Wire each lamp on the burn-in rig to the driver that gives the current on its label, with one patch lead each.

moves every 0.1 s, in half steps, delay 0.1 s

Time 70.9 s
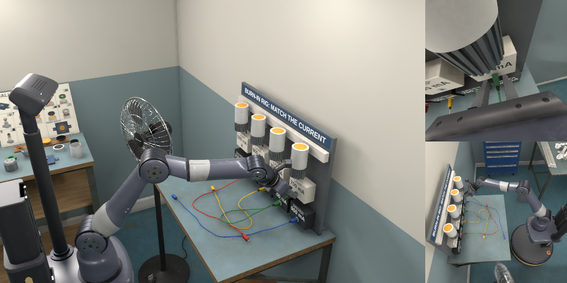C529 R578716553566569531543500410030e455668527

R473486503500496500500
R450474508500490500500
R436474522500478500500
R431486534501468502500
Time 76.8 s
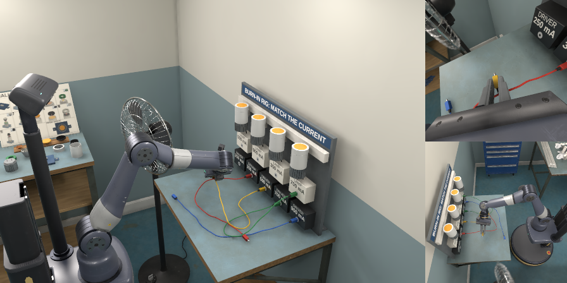C529 R503733615483571568597500524011e441661542

R510456518502534499500
R510470518502536499500
R511474520500538500500
R511478521500536500500
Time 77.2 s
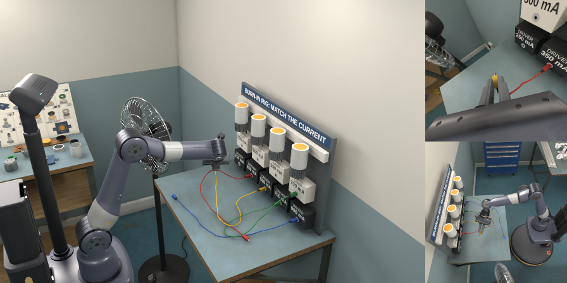C529 R505723619500571571600500500011e433656541

R514480523500536500500
R516482522500538500500
R516484524499538498500
R517486526499536498500
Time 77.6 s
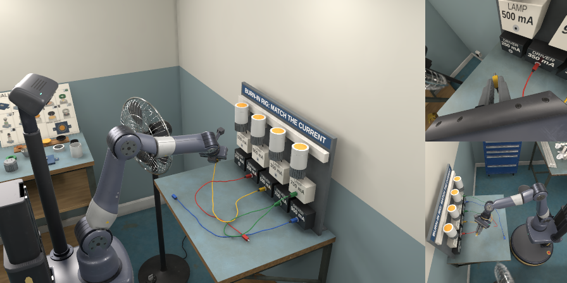C529 R508718624519571568596500472011e428654541

R517486526500536500500
R516488524500536500500
R519490525502538499500
R521492525502536499500
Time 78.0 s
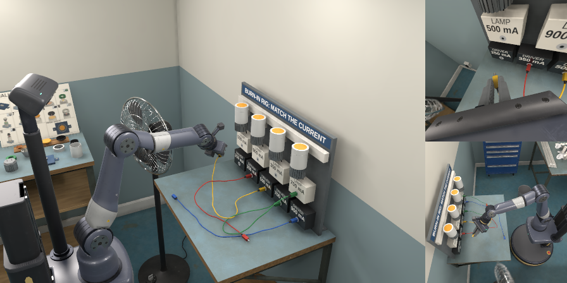C529 R512716630537571560585500447011e425654545

R520496523500536500500
R520496523500538500500
R520496523500538500500
R522496522500536500500
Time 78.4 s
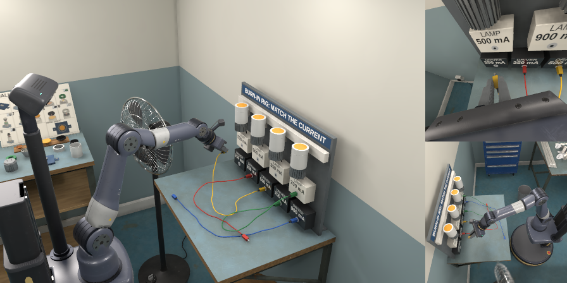C529 R517715636552571547567500426011e426656551

R526496521502534499500
R528498522502528499500
R528500522502520499500
R527502518499512498500
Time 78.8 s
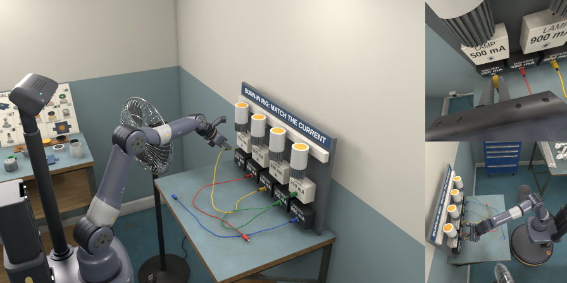C529 R522715641562571534548500412011e430661559

R521500512
R513500506
R506498500
hold
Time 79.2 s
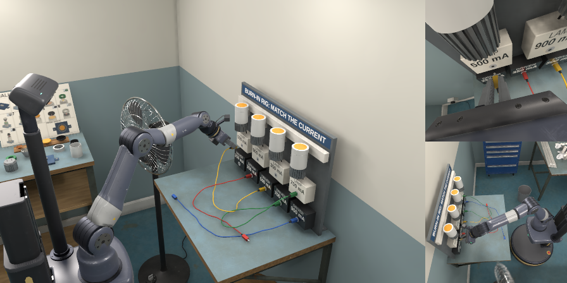C529 R527716645564571530543499410011e433666564

hold
R499498498
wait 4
R499498496
hold
R501496496
hold
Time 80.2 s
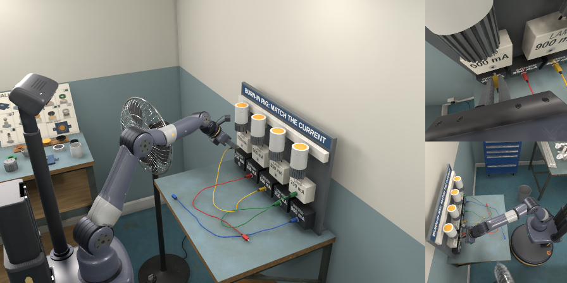C529 R527716645564571530543499410011e434666564

R499498496
R499498498
R503498503502500499500
R508498506503500497500
R513498506
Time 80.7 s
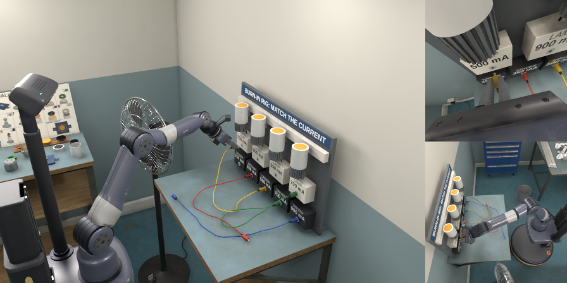C529 R528716645564571530543500410011e434666564

R515498506
R516500505
R519498506
R519498506
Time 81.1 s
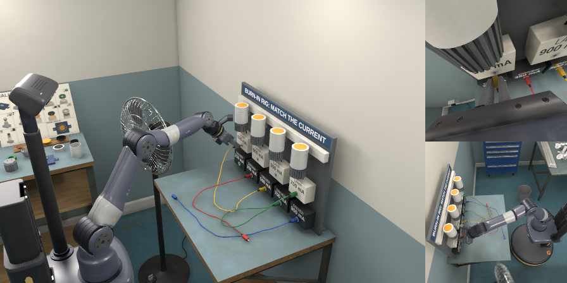C529 R531716647565570531543500410011e436669566

R520496508
R519496506
hold
hold
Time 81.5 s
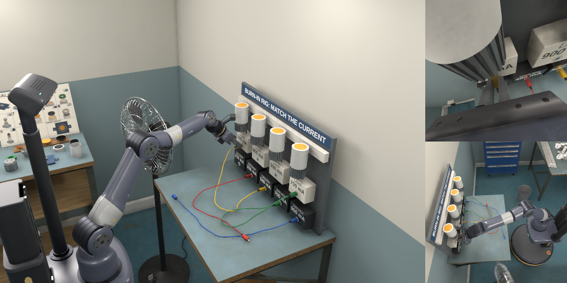C529 R533716648564571530543500410011e439672568

R502496499
R494496496
hold
hold
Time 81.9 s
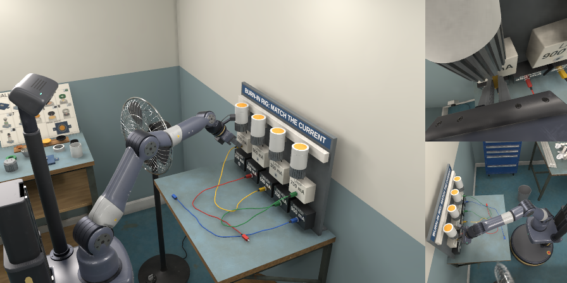C529 R533716648565570531543500410011e438671567

hold
R496496495500500500519
hold
hold
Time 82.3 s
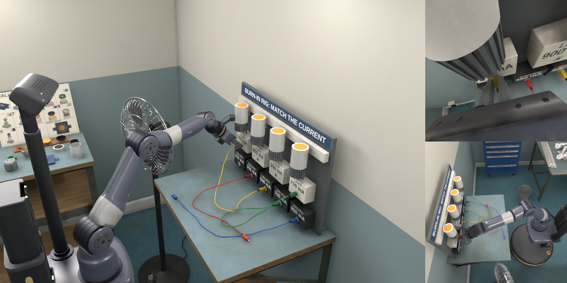C529 R533716648565570531543500410017e438670567

hold
hold
hold
R492490488
R481480468500502500500
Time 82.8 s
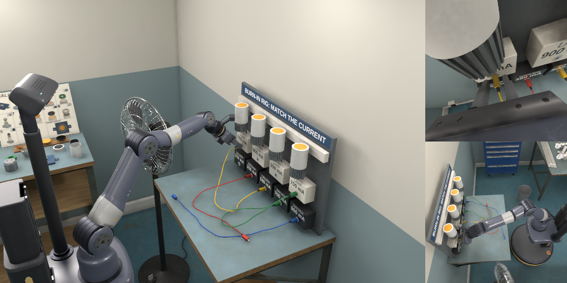C529 R533716648565570531543500410030e437670567

R477474444502512499500
R481480424500524500500
R486488414500532500500
R492494412501536502500
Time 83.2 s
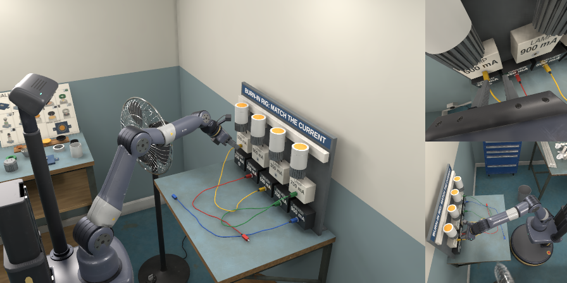C529 R529712637567569525534500406030e432663560

R495498411501538502500
R497502408500538500500
R497502402500536500500
R500504399498536501500
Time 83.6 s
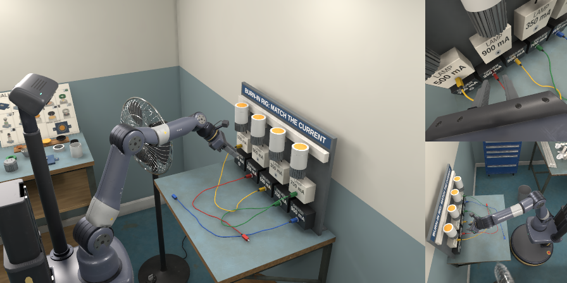C529 R528712618571570506508501400030e427658554

R500506394498536501500
R502510394500536500500
R502510394500536500500
R502512392500538500500
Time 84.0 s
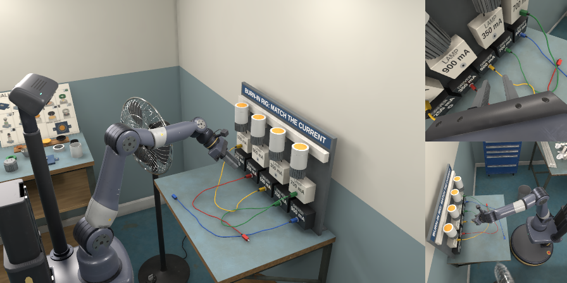C529 R528713596570570487481501402030e425655548

R503514396500536500500
R503516396501536502500
R504514399501536502500
R504514404500536500500
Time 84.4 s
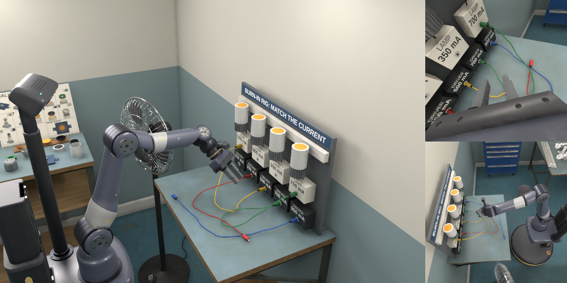C529 R529717573564570469455501411030e425654543

R504516410498536501500
R503516415498536501500
R505518420500536500500
R504518425500532500500
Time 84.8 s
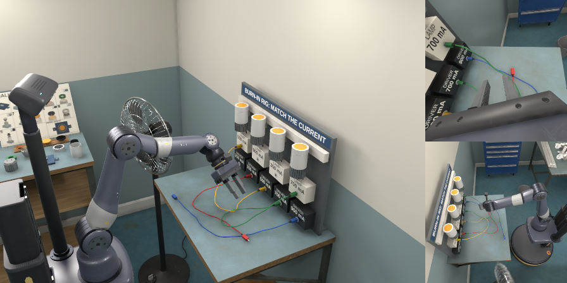C529 R530720553552571452432500426030e429654541

R503518434500526500500
R502516444500518500500
R502514461500510500500
R501510477
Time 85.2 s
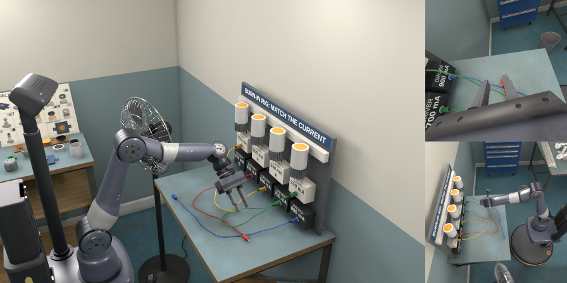C529 R531724539542571443419500441030e433656539

R498508488
R498504494
R499502498
R499500498
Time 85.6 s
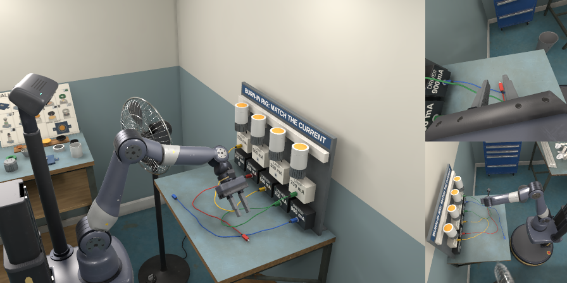C529 R531726535541571442418500442030e434656538

hold
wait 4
R500500500
hold
hold
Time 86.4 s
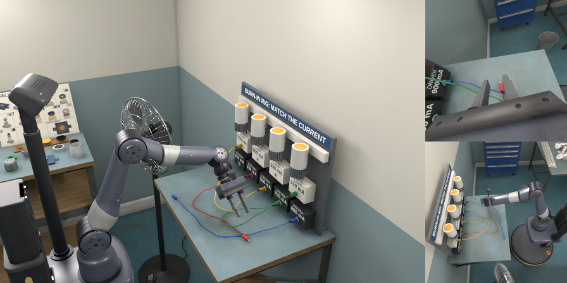C529 R531727535541571442418500442030e434656538

R498498501
hold
R499502498
R501518496
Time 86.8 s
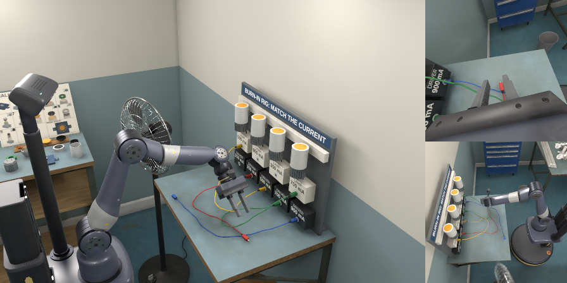C529 R531727536541571442418500442030e434656538

R501538496
R503554495500502500500
R504564494
R504566494
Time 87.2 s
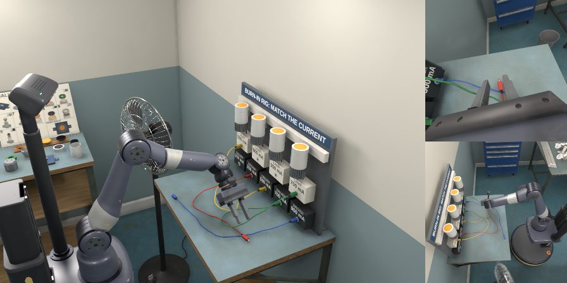C529 R532736535540571442418500443030e437658539

R503562495
R501548497500500500500
R499534498
R499522498
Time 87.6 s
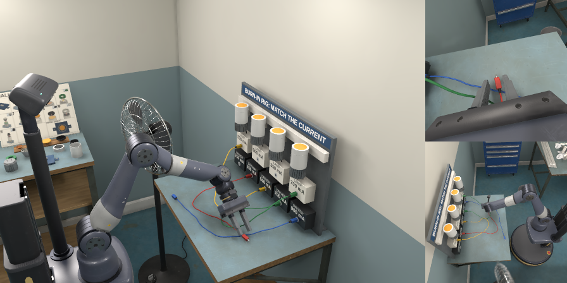C529 R533748534540571442418500443030e443661541

R499514498
R499506498
R497502499
hold
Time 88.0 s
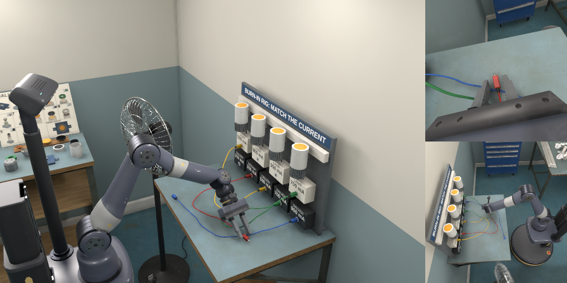C529 R533751534540571442418500443030e444663541

R500500500
R500500500
hold
R497498499500500500469
hold
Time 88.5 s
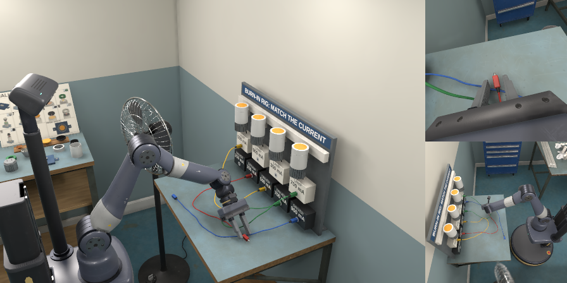C529 R533752534540571442418500443030e444663541

hold
hold
hold
hold
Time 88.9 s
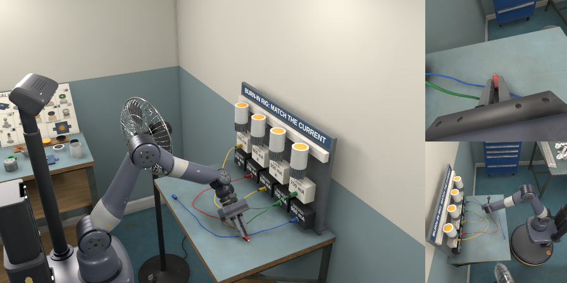C529 R533751534540571442418500443012e444663541

R499494498
R499472498
R501446496
R502426493
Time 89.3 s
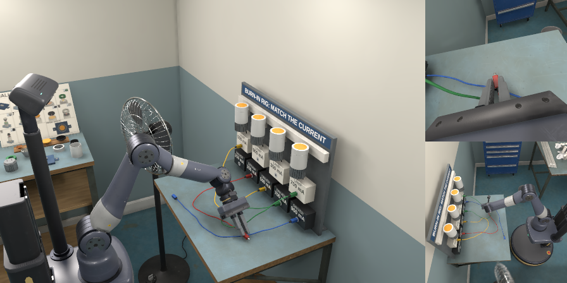C529 R533747534540571442418500443011e443662541

R503416491
R505410490
R505412490500502500500
R504420492
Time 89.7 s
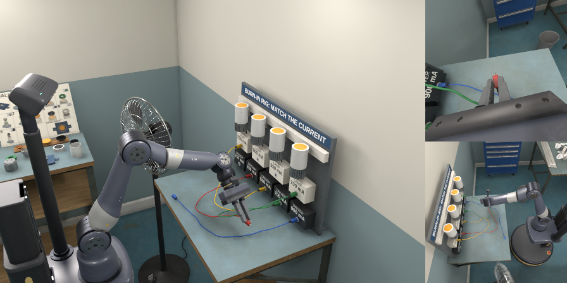C529 R534729532540571442418500443011e437658538

R501430496
R499458496
hold
hold
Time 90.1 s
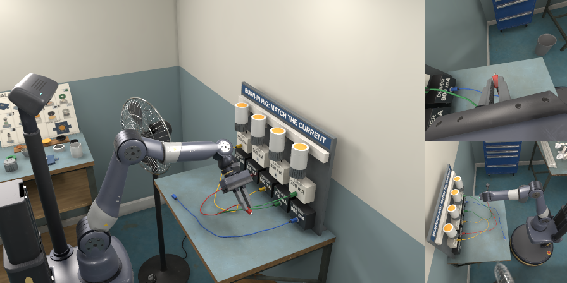C529 R534718532540571442417500444011e434656536

hold
hold
hold
hold
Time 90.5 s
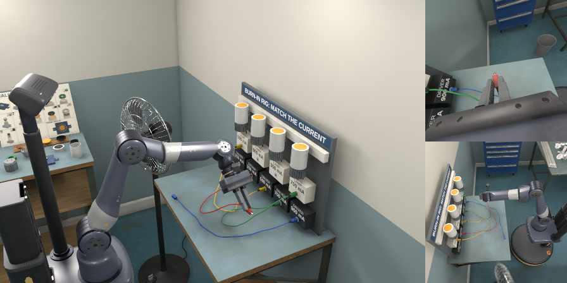C529 R535718532540571442417500444011e434656536

hold
R504496511500490500500
R506496523500480500500
R508496529500472500500
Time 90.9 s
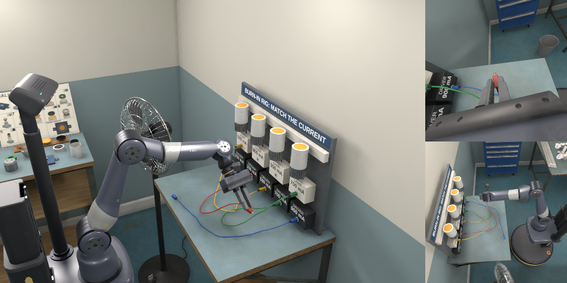C529 R535717533543571444420500440011e434656536

R508496531500464500500
R509496533502462499500
R510496537502462499500
R511494539500462500500
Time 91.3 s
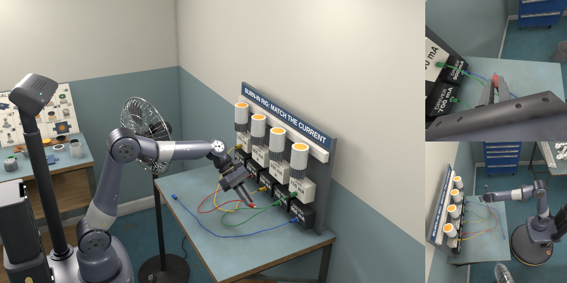C529 R537717540556571457439500421011e429654535

R511496540500462500500
R514496542500462500500
R515496544500462500500
R515496546500462500500
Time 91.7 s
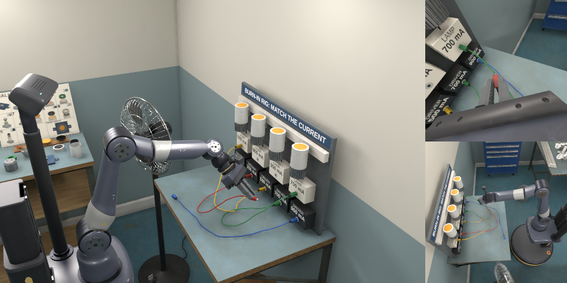C529 R540716550566571474463500407011e426652534

R515496546502462499500
R517496545502462499500
R518496547500462500500
R518496547500460500500
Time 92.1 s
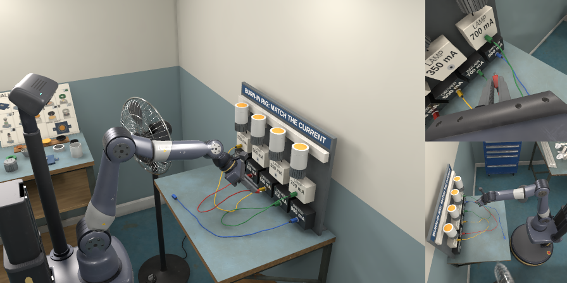C529 R544715560571571494491500400011e426652534

R517496543500462500500
R518496540500462500500
R520498542500462500500
R522498541500464500500
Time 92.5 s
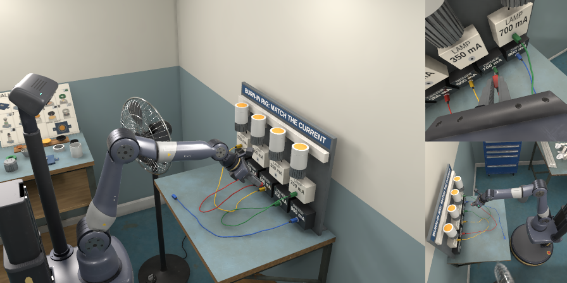C529 R548715570569571514520500402011e429653534

R523498539502466499500
R525500536500472500500
R526500533500482500500
R523502526
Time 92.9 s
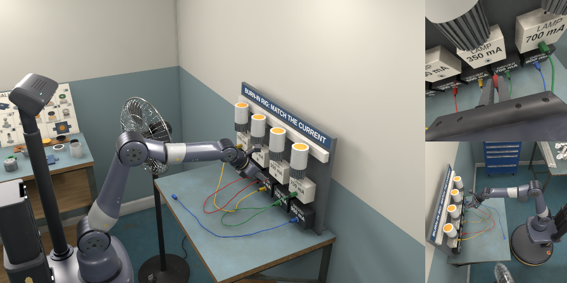C529 R554715579564571529542500409011e436657535

R517502513
R510498505
R503498503
R500498500
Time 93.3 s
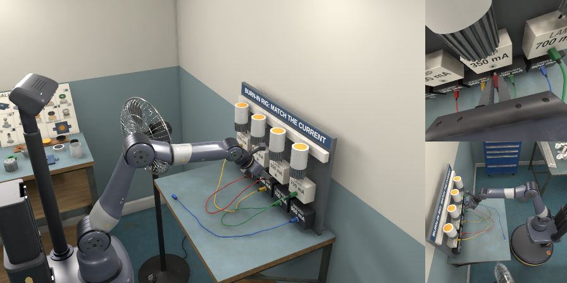C529 R557715582564571531543500410011e441659537

hold
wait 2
R505498503501500497500
R510498505
R513498506501500497500
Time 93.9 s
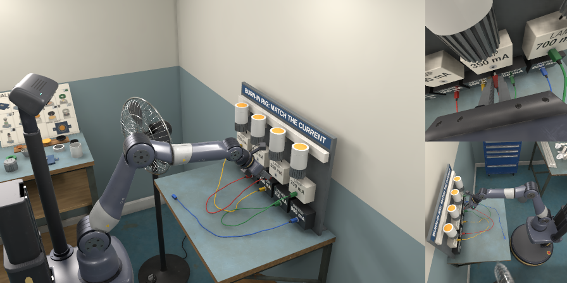C529 R558715582564570531543500410011e441660537

R515498508
R517498507
R517498507
R517498507
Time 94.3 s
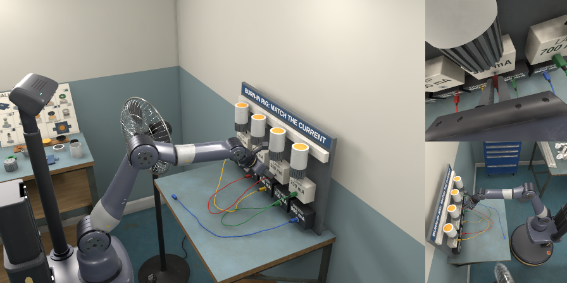C529 R561716584565569531543500410011e444662538

R522498508
R520500508
hold
hold
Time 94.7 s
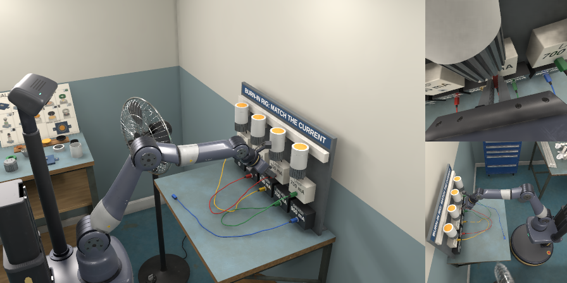C529 R563715585564571531543500410012e447664539

R502500499
R494500496
hold
R494498496
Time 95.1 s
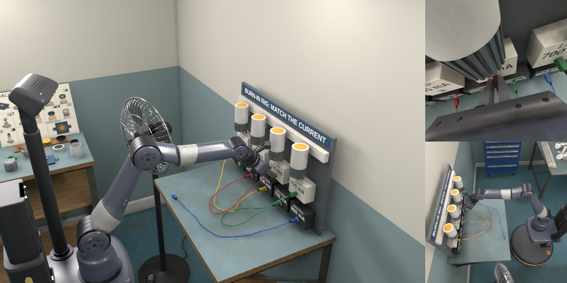C529 R563715585565569531543500410011e446663539

hold
hold
R497498499500500500500
hold
hold
hold
R497498499
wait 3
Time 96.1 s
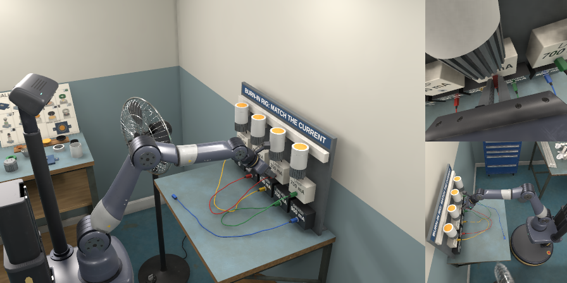C529 R563715585565569531543500410011e445663539

R497498499500500500519
hold
hold
hold
hold
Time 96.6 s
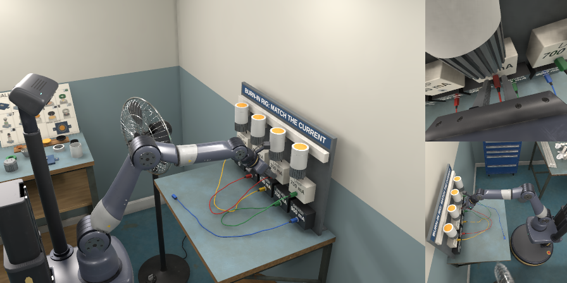C529 R563715585565569531543500410031e445663539

R499498498
R492496496
R470486493500496500500
R446476491500490500500
R432478493498480501500
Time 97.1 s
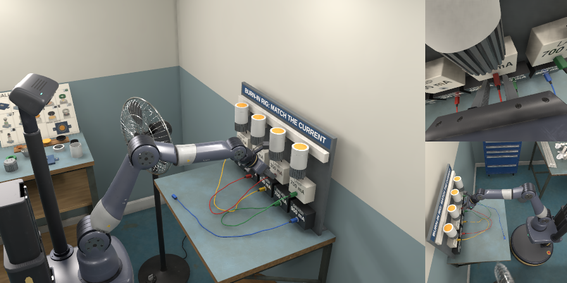C529 R561715584565569532544500410030e443661538

R429486501499470503500
R430494505501464502500
R434496505500462500500
R436498505500462500500
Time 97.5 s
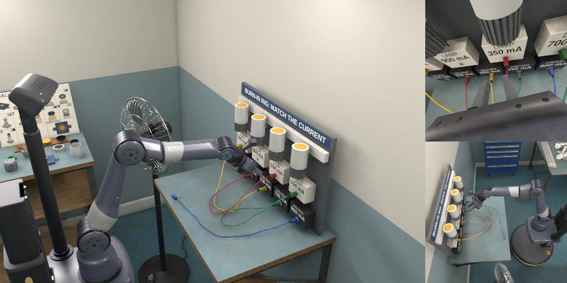C529 R546711584557569544561500421030e433655533

R433500508501464502500
R429502509501464502500
R427504510498462501500
R427506510498462501500
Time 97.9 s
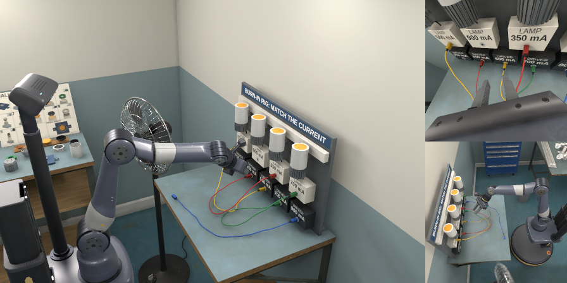C529 R531711586543569558580500441030e426652530

R425506510500462500500
R423508511501462502500
R423510511501464502500
R424510513500464500500
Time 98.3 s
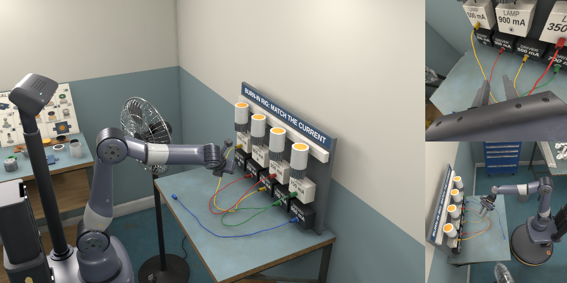C529 R515713588525570567594500466030e421650528

R424510513498462501500
R425512510498462501500
R427512510500464500500
R428512512501464502500
